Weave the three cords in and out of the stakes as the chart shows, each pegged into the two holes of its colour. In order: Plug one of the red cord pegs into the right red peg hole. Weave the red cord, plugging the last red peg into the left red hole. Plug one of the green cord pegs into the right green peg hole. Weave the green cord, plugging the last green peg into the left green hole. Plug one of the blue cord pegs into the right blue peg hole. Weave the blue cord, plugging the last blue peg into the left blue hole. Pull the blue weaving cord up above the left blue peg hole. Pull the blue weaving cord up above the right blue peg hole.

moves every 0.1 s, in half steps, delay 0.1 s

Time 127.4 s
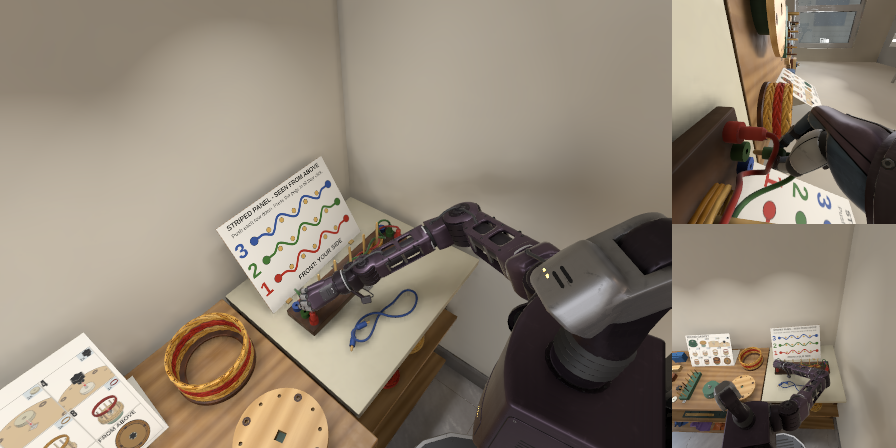C543 R462703395430563534441478422005t510526605i515549607m505537553r491536547l482535542e565651409

R501512496i500485495
R501510496
R500508497r500500501l500500501
R500506497
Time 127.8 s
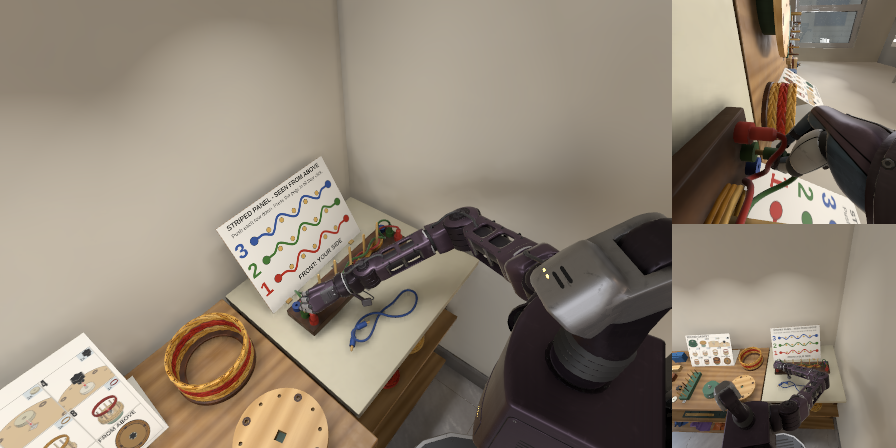C543 R463706395430563534441478422005t510526605i513548607m505537553r491536547l482535542e565654408

hold
R500504497t504516496i503484495
R500504497t504518495i503482494
Rt505520494i504480492r500500499
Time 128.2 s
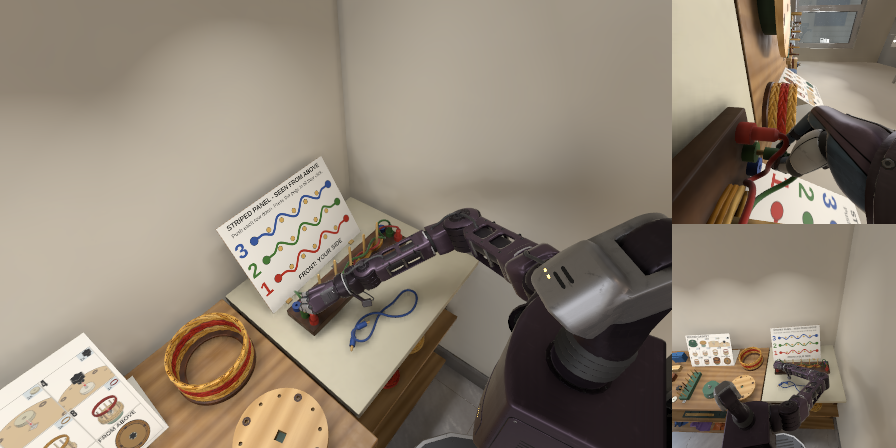C543 R462706395430563534441478422005t509526605i513548607m505537553r491536548l481535543e565655408

Rt505522493i504478491
R500504497t507529488i506472486
R500506497t507531487i506469484
R500508497t507531487
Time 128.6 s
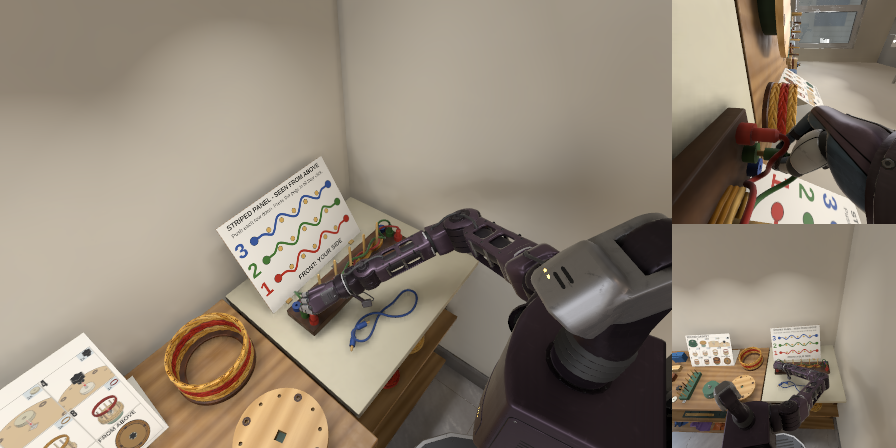C543 R462706395430563534441477422004t508526605i513548607m505537553r491536547l481535543e565655408

Rt508531487
R500508500
R502510501
R502514501
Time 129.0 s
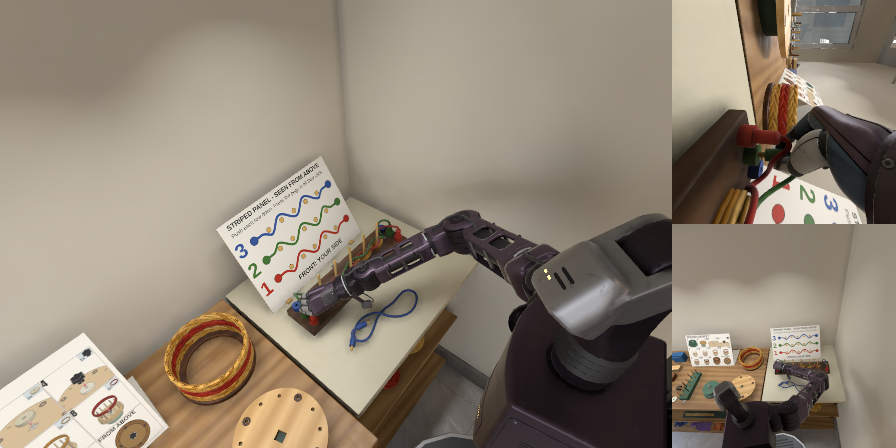C543 R462707394430563534442477422003t506527605i514548607m505537553r491536547l481535543e565656407

R503514503
R500512503
hold
hold
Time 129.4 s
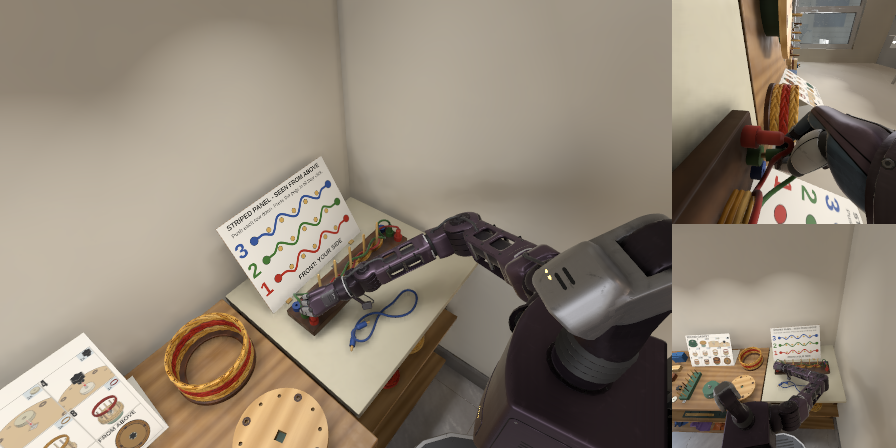C543 R462708394430563534442477422002t505528604i514548607m505537553r491536547l481535543e566657407

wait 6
R500504503
R500500503t510524491i504475488m500500501r500500501l500499501
R499492504497504497500t508510497i501490496m500500505r500500503l501498502
R499486504494508495500t507498500i499505499m500499507r500499505l501499504
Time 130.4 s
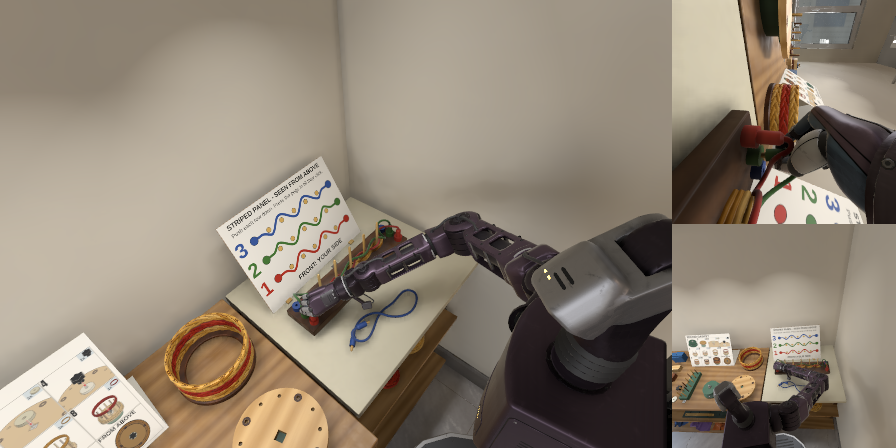C543 R462707394430563534441477422003t506528604i514548607m505537553r491536547l481535544e566657407

R497476503486516491500t507495500i499507499m500500505r500498507l501499506
R494470501479528485500i499508498m500501503
R494476501465544476500t503497499i499506498m500500502l500499503
R493484499454558467500t501499500i500502500m500500502e447424508
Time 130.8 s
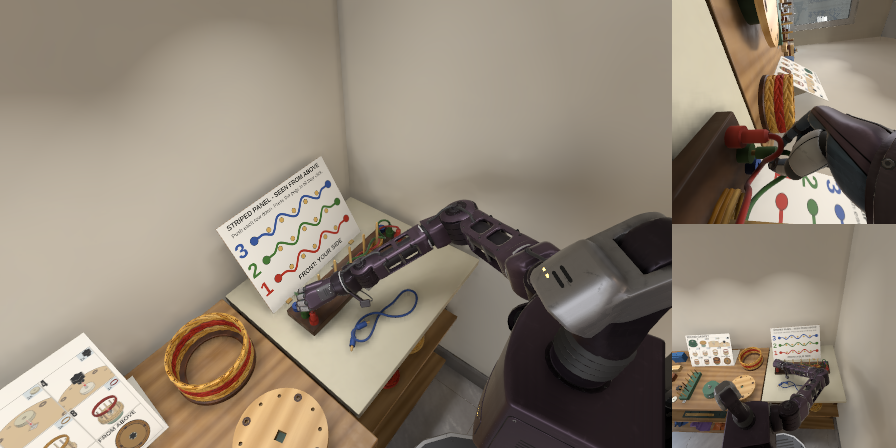C543 R462703396441572536429474435011t513523605i513555605m506538560r491534555l482533549e563650409

R494492501447566464500r500500501e440426500
R493494502446568462500t499501500i500499501m500500501e441436492
R493498502446568462500m500500501
R493498502447566464500
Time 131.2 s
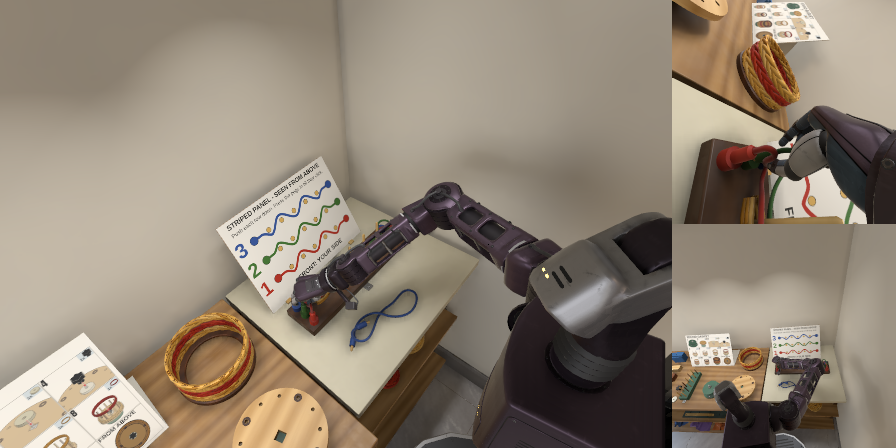C543 R462703396475594524404479482012t513523604i513556605m506537561r491534556l482533550e553636410

R494500501458554470500
R497500500467540477500
R498500499482522487500
hold
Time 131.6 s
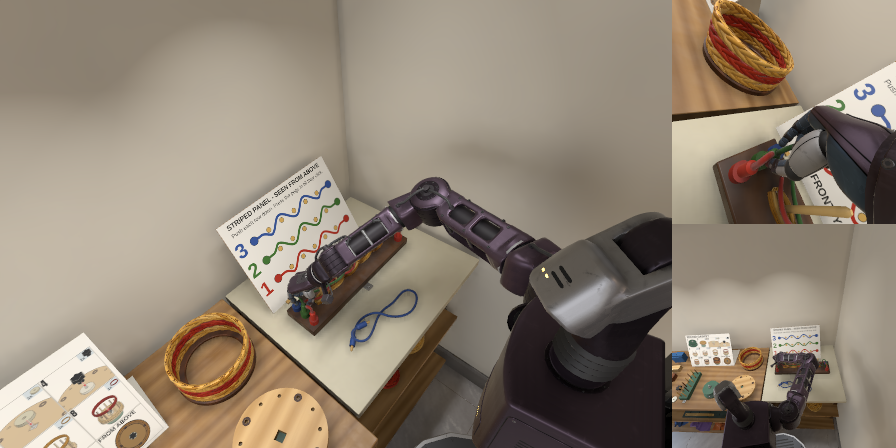C543 R461703396499600501402499519011t512523604i513556605m506537562r491534556l482533550e544630407

R500498497498502499500
hold
hold
hold
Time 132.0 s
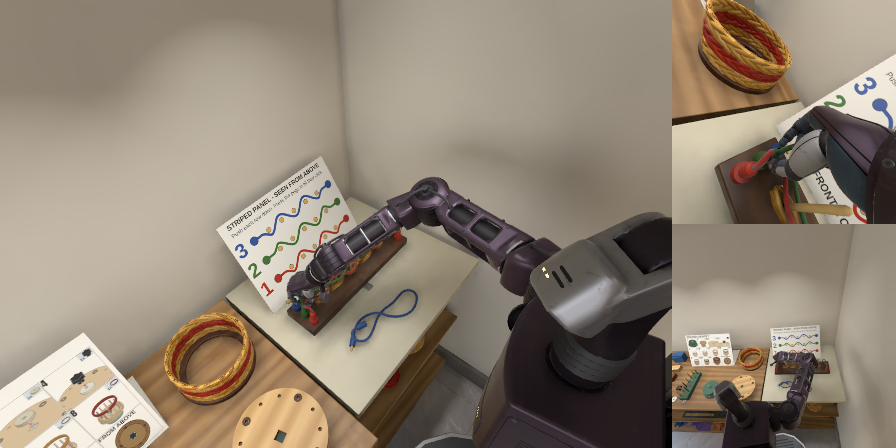C543 R461703396500600500402500521011t512523604i513556605m506537562r491534556l482533550e543630406

Rt500504500i500494500
hold
Rt500504500i500494500
Rt501504500i501494500
Rt500504500i500499499
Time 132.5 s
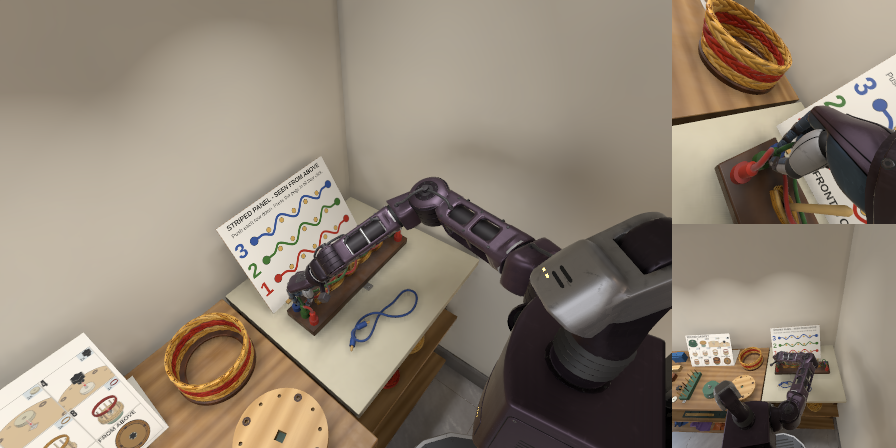C543 R461703396500600500402500521006t512526604i513551606m506537562r491534556l482533550e543630406

Rt500504500
Rt500504499i501493498
Rt501507498i502489498m500499499r500500498l501500499
Rm500499498l501501498
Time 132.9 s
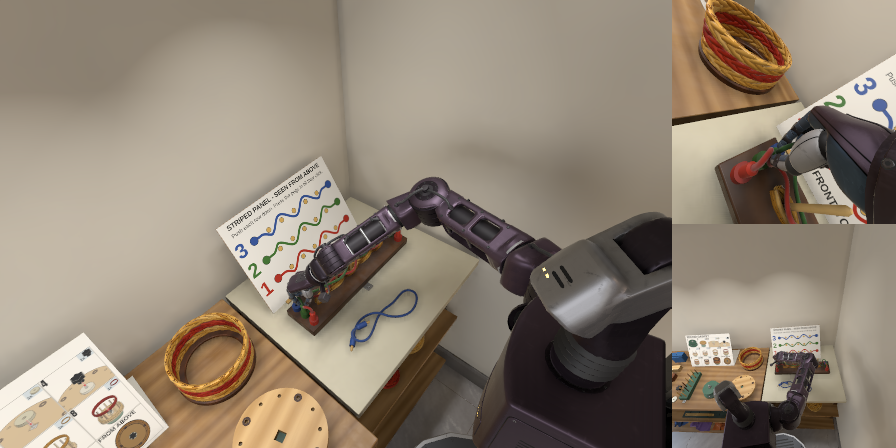C543 R461703396500600500402500521002t512529605i513550605m506537562r491534556l482533550e543630406

Rr500500498
R503502497t501508498i501491497m500500498r500500498
R501504496l500500499
R501510496i501491497
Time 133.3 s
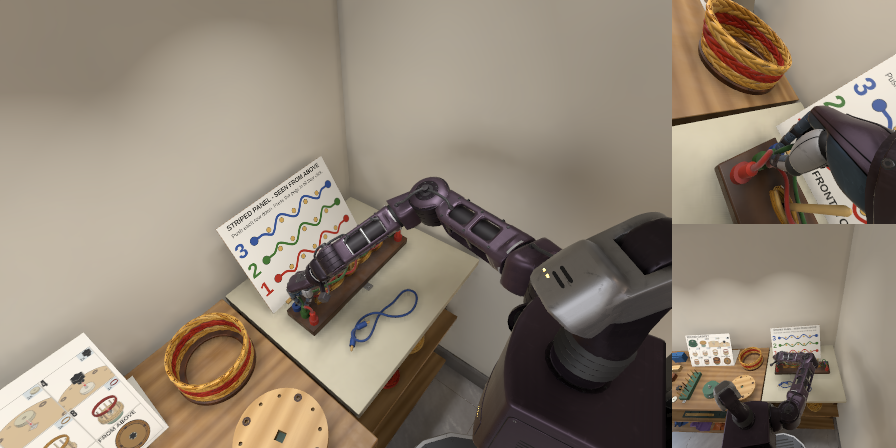C543 R461703396500600500402500521000t513529605i514546606m506536560r492534553l482533548e543630406

R500514497
R501520498
R503524500
R503530500e495510496
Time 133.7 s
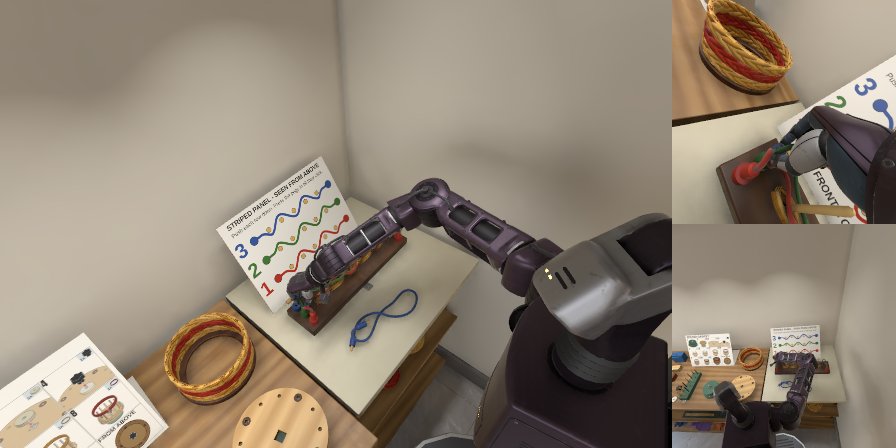C543 R461704395499600500402499521000t512528605i514546606m506536559r492534552l482533548e543630406

R503534500
R503536500
hold
hold
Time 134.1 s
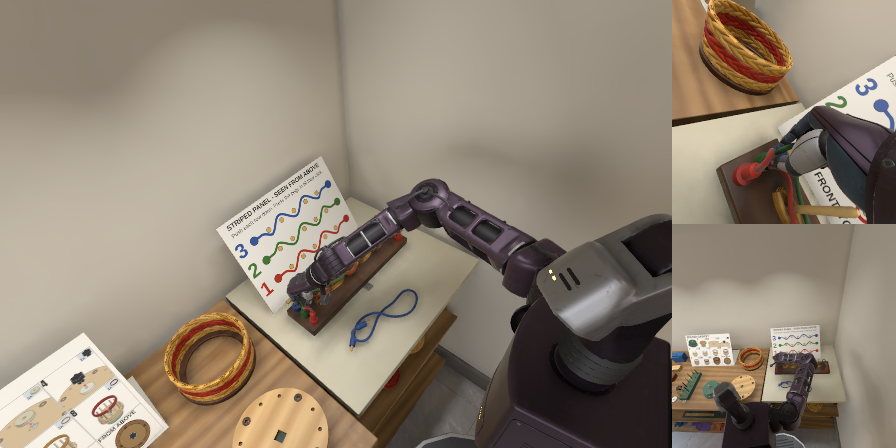C543 R461704395498600500402498520001t512528605i514546606m506536559r492534552l482533548e542630406

hold
R504534501
R504536501
hold
R504538501
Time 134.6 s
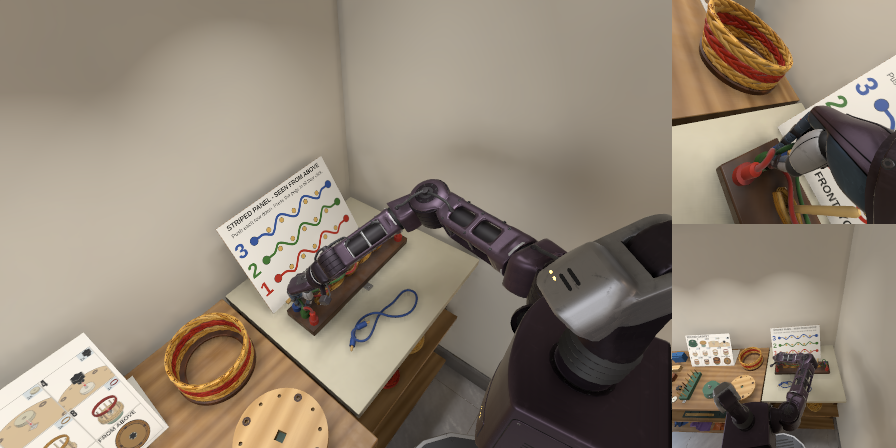C543 R461704395498600500402498520001t511528605i513547606m506536559r492534552l482533548e542631406

hold
hold
hold
hold
hold
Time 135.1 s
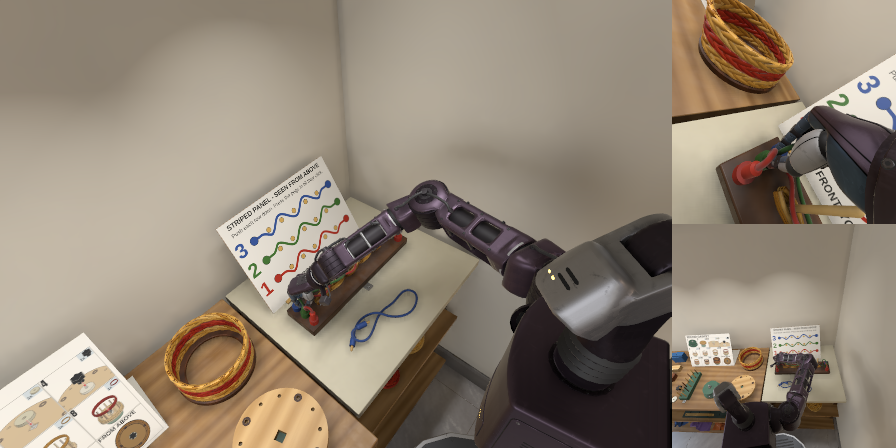C543 R461706396498600500402498521002t511528605i513547606m506536559r492534552l482533548e542631406

hold
R504522498
R504514498t503503499i501498499
R503500500t502492500i499511500m500500502r500500502l500500501
R501484498t502484500i499519500m500500503l500499502
R501466498t501482500i499520499m500500502
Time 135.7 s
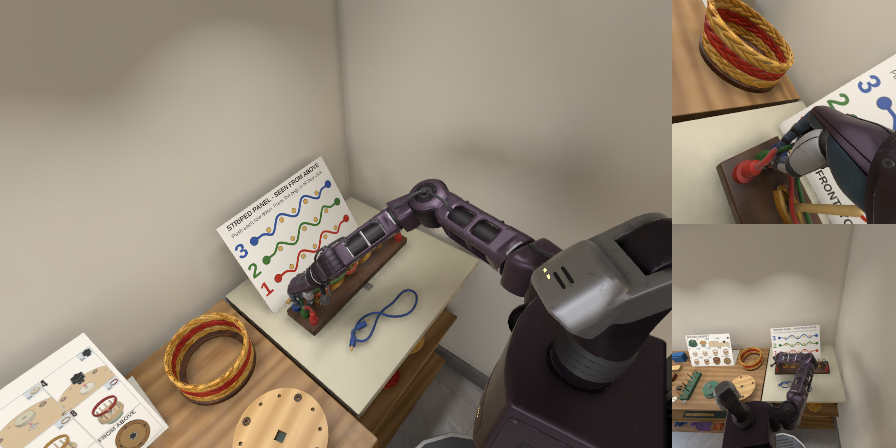C543 R462705396500600500402500521006t512525604i513552606m506536560r492534553l482533548e543631406

R503448497504498501500t500488500m500500502r500500502l500500501
R521448497515488504500t500495500i500505500l500500501
R540458499529476509500t500499500
R570484504551458514500i500499500
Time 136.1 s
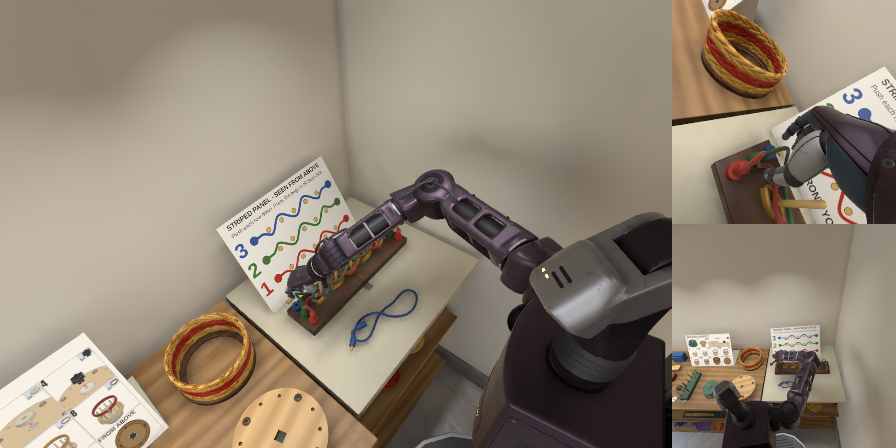C543 R464696396498600506401497516030t512511605i512569605m506536563r492534555l482533550e545626408

R591504506570444519500
R595516514577436523500
R583518528579436524500e608540520
R565522547579436524500e600536511
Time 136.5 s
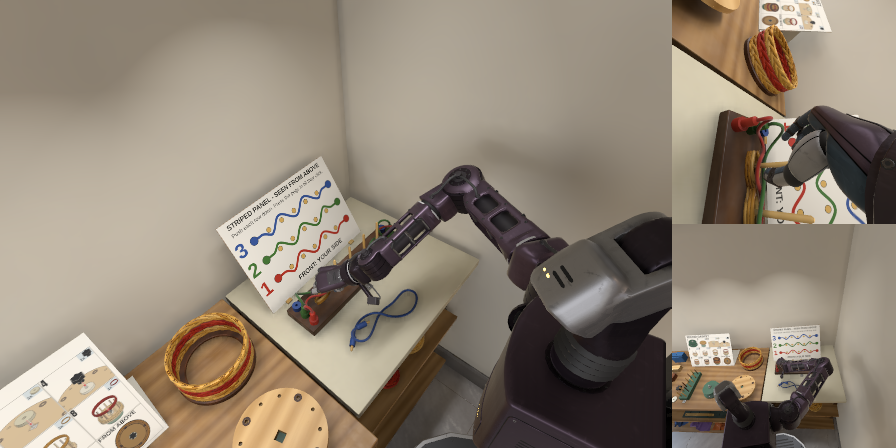C543 R480696400475586545405485474029t512511605i513567605m506536563r492534556l482533550e563629414

R546522560579438524500
R527522567570446519500
R510520566551458514500
R491520560530476507500
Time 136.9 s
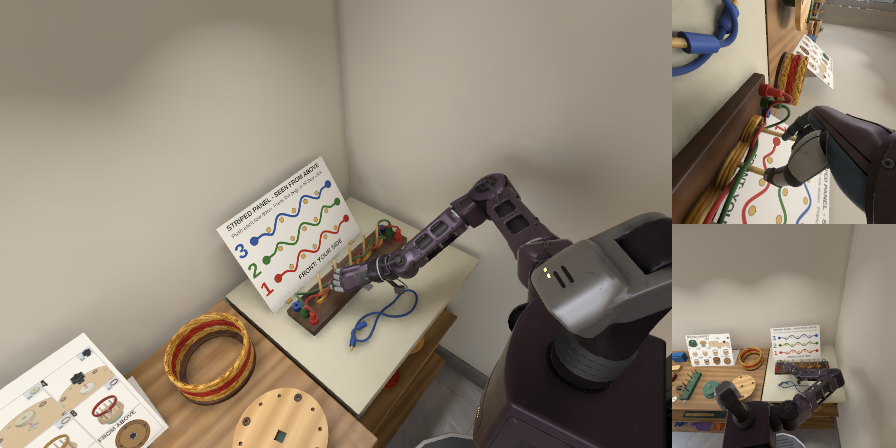C543 R487699413442552563425495434029t512511605i513567605m506536563r492534556l482533550e581636415

R480526549
R480534527
R489542509
R497530500500500500500
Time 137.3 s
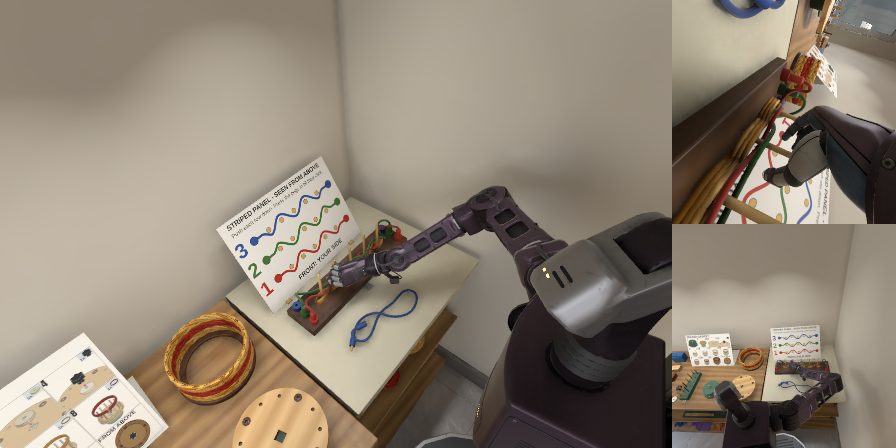C543 R484705422437545563430500429029t512511605i513567605m506536563r492534556l482533550e582644413

R505508494
R518482484
R535466480
R556464495500504500500
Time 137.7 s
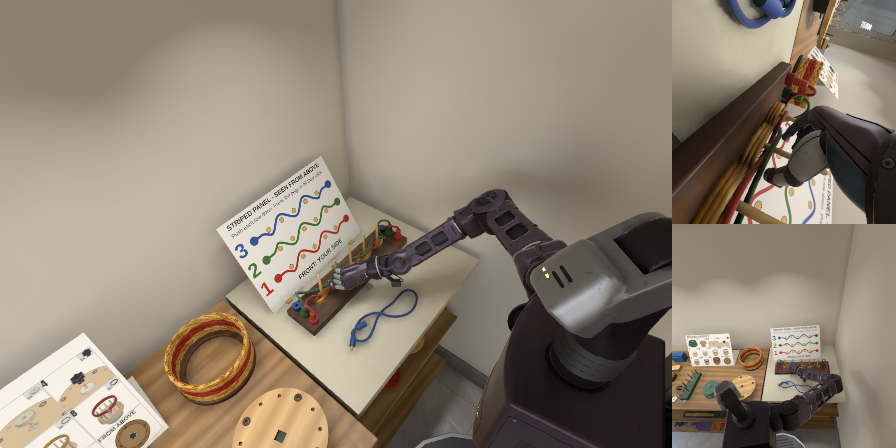C543 R486706420437545563430500429029t512511605i512568605m506536563r492534556l482533550e582646413

R574472520500506500500
R583482554500510500500e576474493
R584488578500512500500e567474491
R566490586500512500500
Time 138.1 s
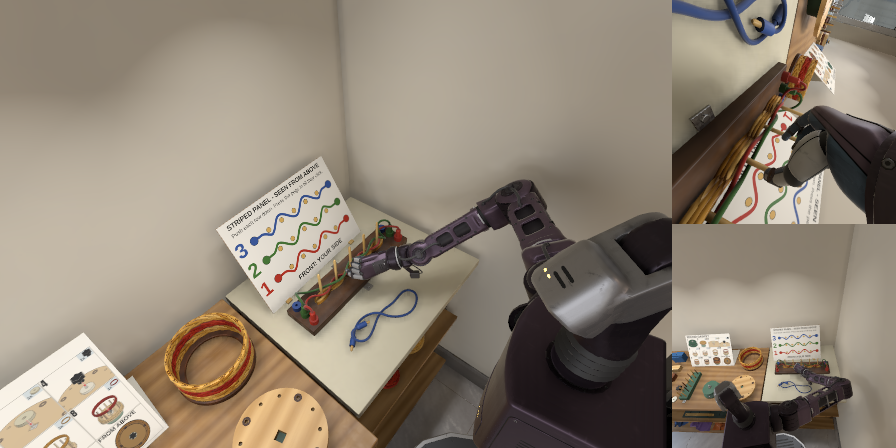C543 R500701427440545566426500433029t512511605i512568605m506536563r492534556l482533550e595640413

R544496584500508500500
R509506570
R485516555500502500500
R477532530
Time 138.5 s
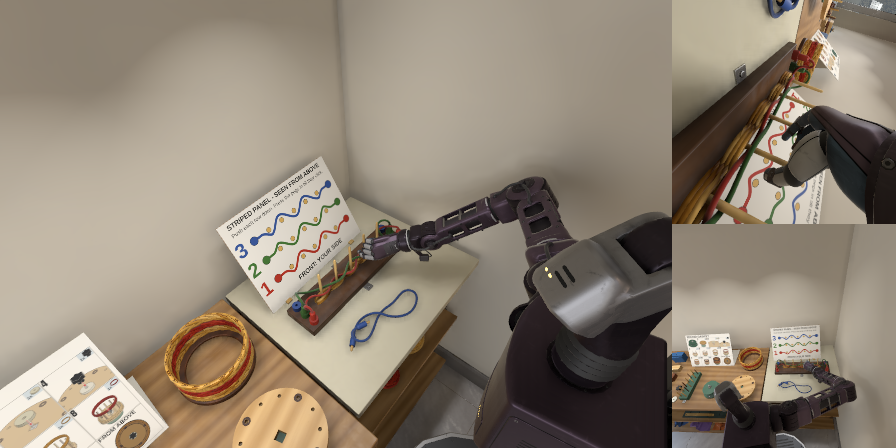C543 R507701443443545569423500436029t512511605i512568605m506536563r492534556l482533550e600638412

R487542513
R496534502
R504514495
R517486486
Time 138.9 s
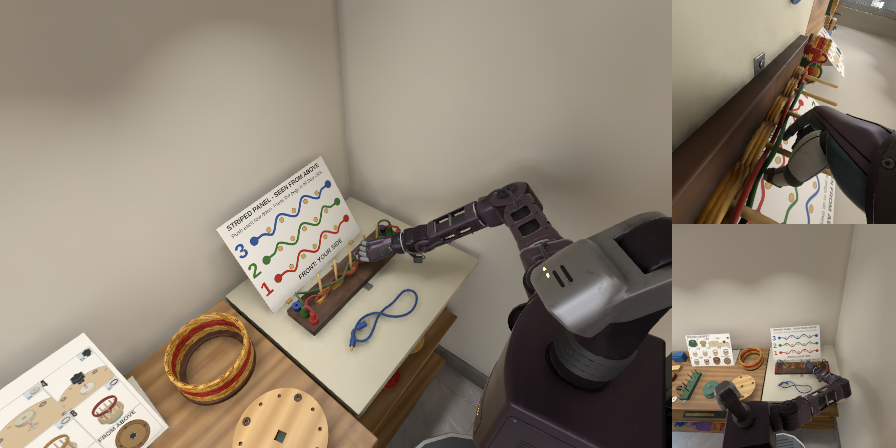C543 R505708446443545569423499436029t512511605i512568605m506536563r492534556l482533550e593642413

R529468478
R536466473
R537476474
R525488482
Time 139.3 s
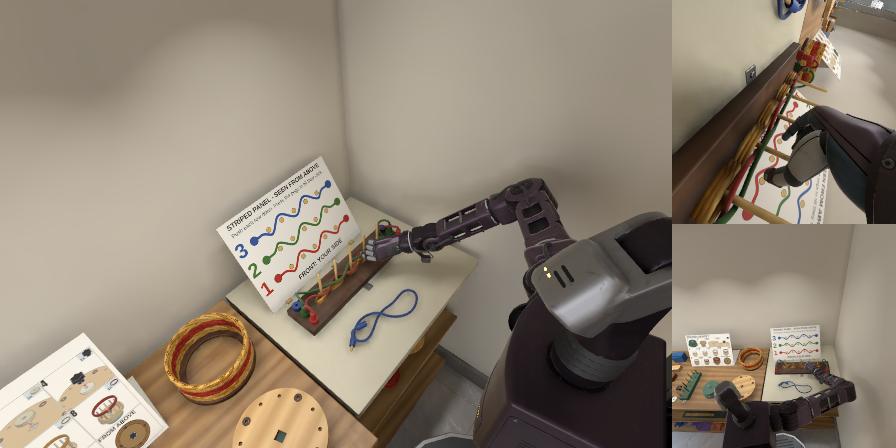C543 R511703442443545569423500437029t512511605i512568605m506536563r492534556l482533550e600639412

R509494492
hold
hold
hold
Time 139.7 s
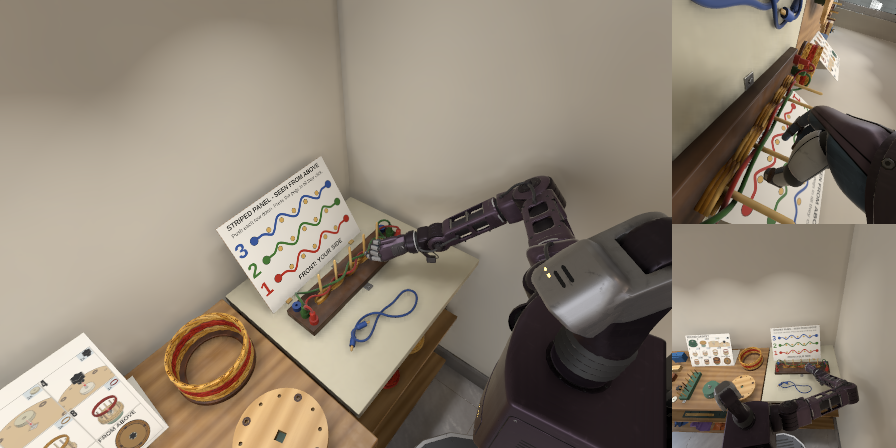C543 R513702441443545569423500436029t512511605i512568605m506536563r492534556l482533550e604637411

R496500483492510501500t500505500i500495500
R493500471480520502500
R489502457469528503500t500505500i500495500
R487502453462534505500t500505500i500495500
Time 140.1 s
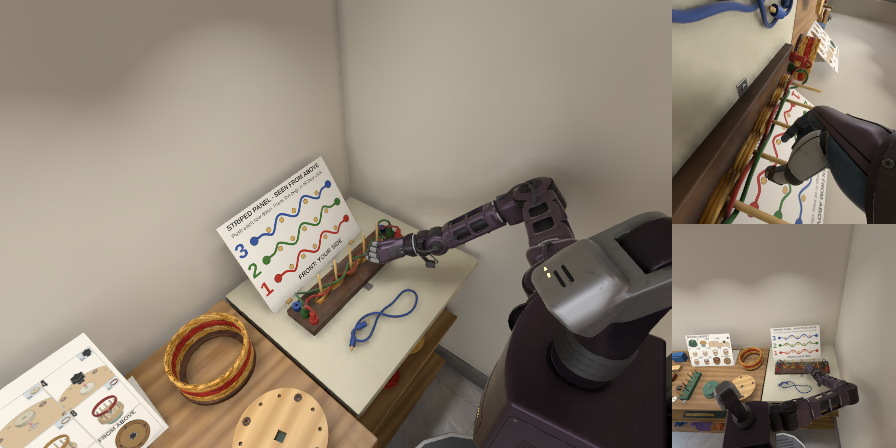C543 R512702437449551569418494444023t512515605i512563605m506536563r492534556l482533550e604638411

R488504449459538505500t500504500i500496500
R486504439449548505500t500501500i500499500e475496508
R482506425436558504500t501508499i501492499m500500499r500500499l501500499
R483508415427566507500t500503500i500498500l501500500
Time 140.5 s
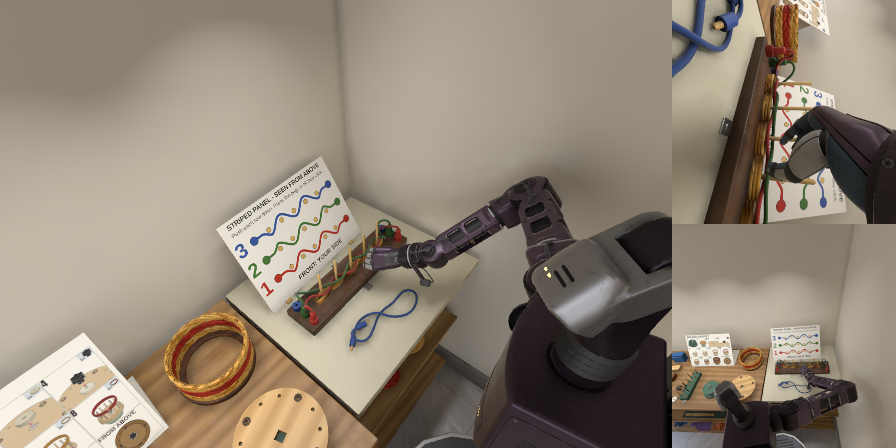C543 R510704426466570563406477474018t512518605i513560605m506536563r492534556l482533550e602638411

R482512409424570507500t501512497i502488497m500500498r500500498l500501499
R484512413424570507500t500498500i500503500m499500500r500500501l500500501
R484510413424568507500r500500501e448522503
R486510418427566507500m500500501l500500501e451518503
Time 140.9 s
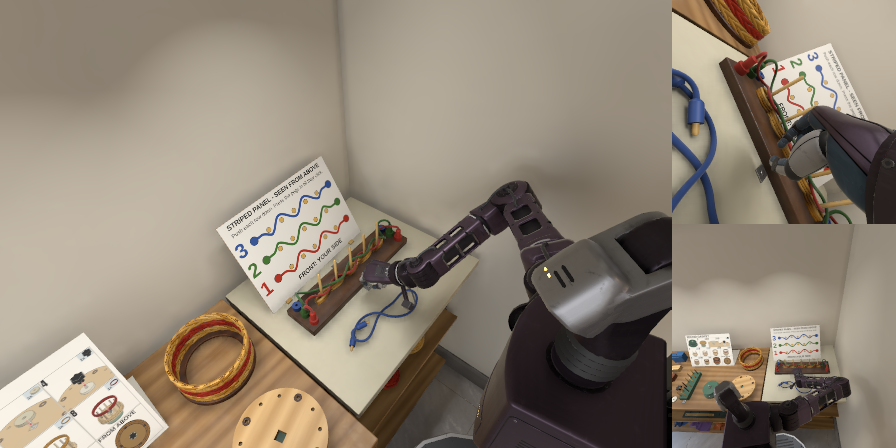C543 R508707408485594530409475533008t513525603i514554604m505536561r492534555l482533550e593641413

R485510422431564508500i499503501
R489510436444552505500
R493506455461536504500
R496504473477520502500
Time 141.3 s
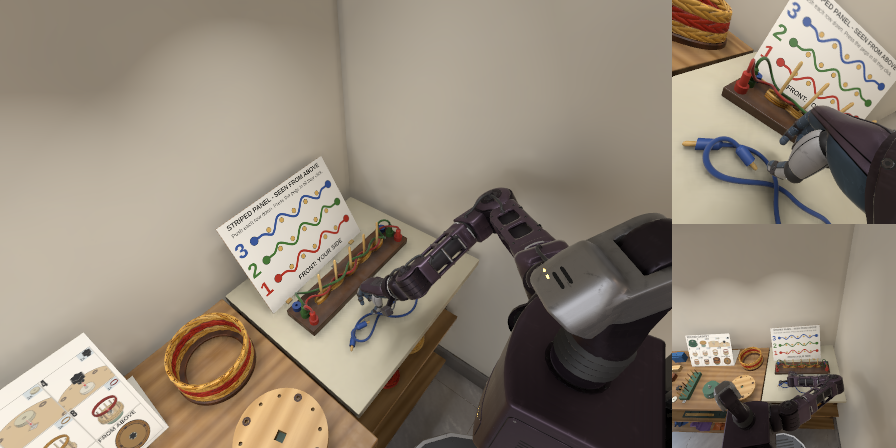C543 R505709393485599493431495572015t513520604i513559605m506536562r492534556l482533550e584645413

Ri500499500
hold
R498498499500500500500
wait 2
R494510495
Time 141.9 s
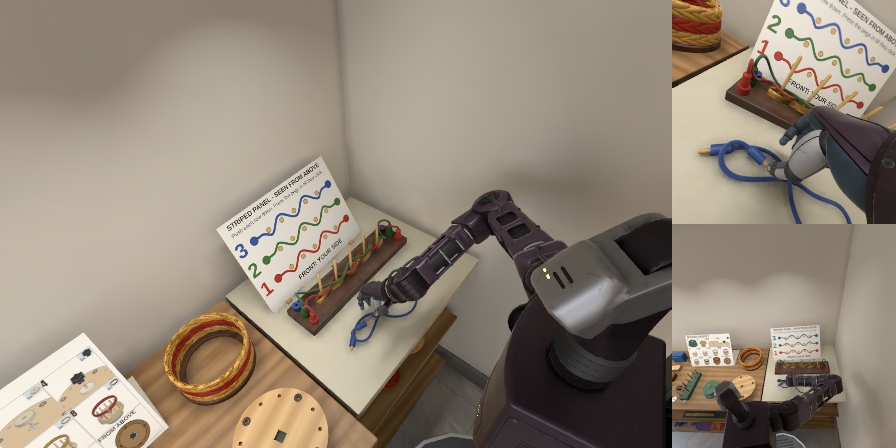C543 R505709391484598487436500577015t513520604i513559605m506536562r492534556l482533550e583646412

R486520488
R479532485500502500500
R476538485
R480540486
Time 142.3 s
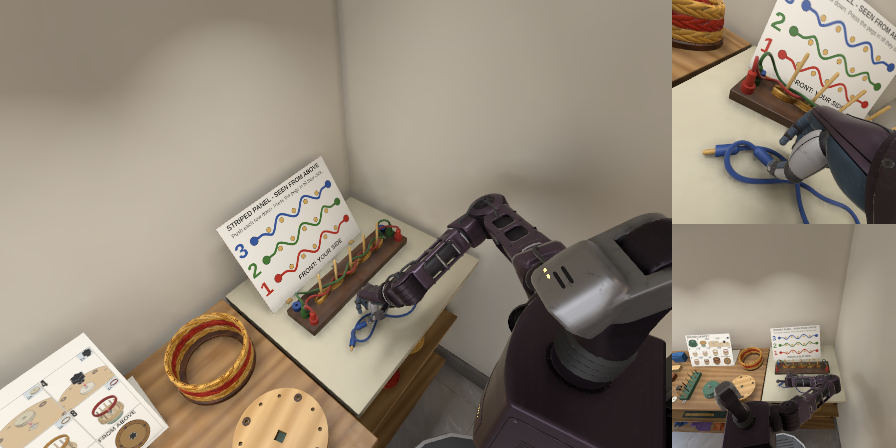C543 R502713389484598487436500577015t513520604i513559605m506536562r492534556l482533550e579649412

R486534488
R492524494
R497514497
hold
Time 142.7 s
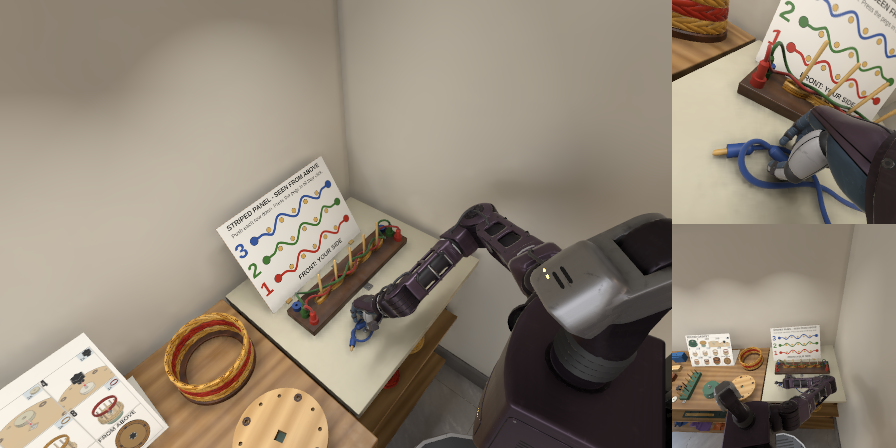C543 R499719387484598487437500577015t513520604i513559605m506536562r492534556l482533550e575654410

hold
hold
Rt500504500i500495500
hold
Rt500504500i500495500
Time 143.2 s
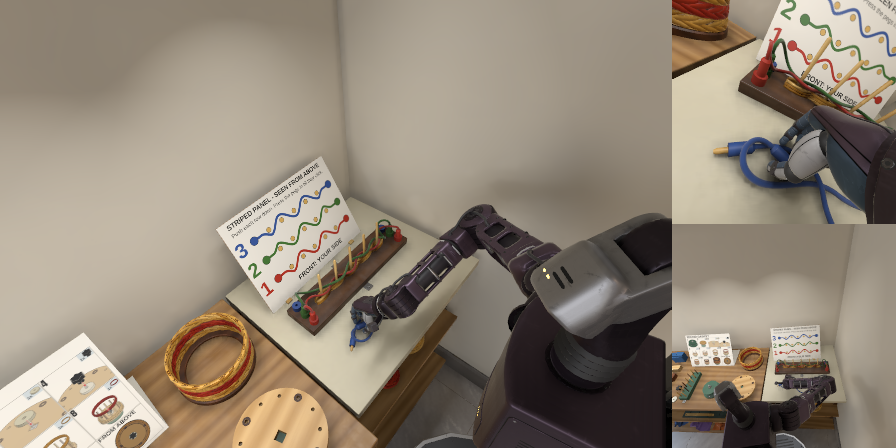C543 R499720387484598487437500577014t513521604i513558605m506536562r492534556l482533550e575654410

Rt500504500i501495500
Ri501495500
Rt500503500i501494500
Rt500499500
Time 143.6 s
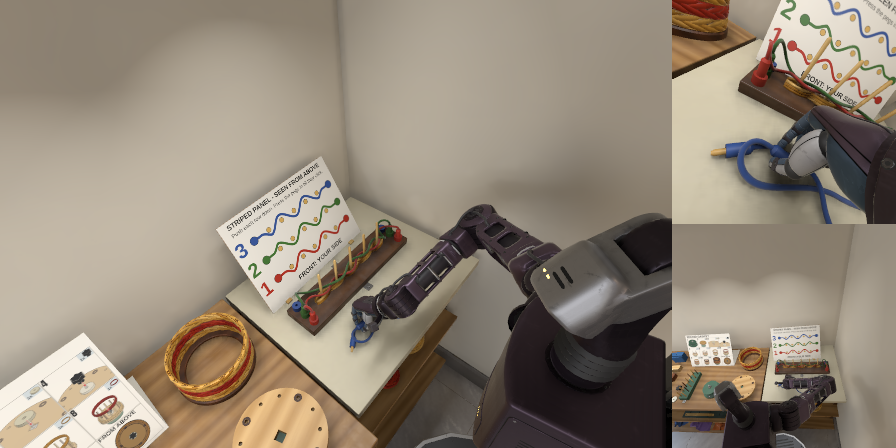C543 R499720387484598487437500577007t513525604i513552606m506536562r492534556l482533550e575654410

R500500497t500506499i501492498r500500499l501500499
Rt501514496i502486495m500500498r500500497l501500498
Rt502519494i503482492m500500497
R500496497l501500498
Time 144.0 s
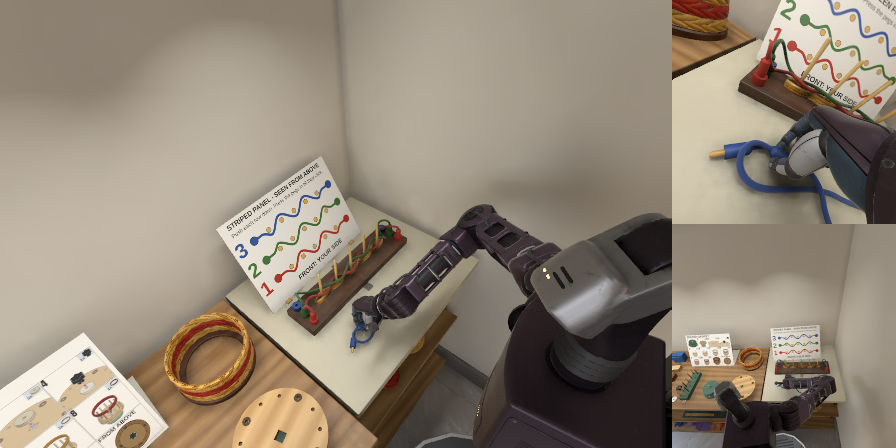C543 R499720387484598487437500577005t513525605i514549606m506536562r492534555l482533550e575654409

R500488497500496500500m500500497r500500498l500500498
R502476494500480500500t502518494m500500497r500500498e508474509
R506462484500456500500r500500498l500500498
R511460475500430500500
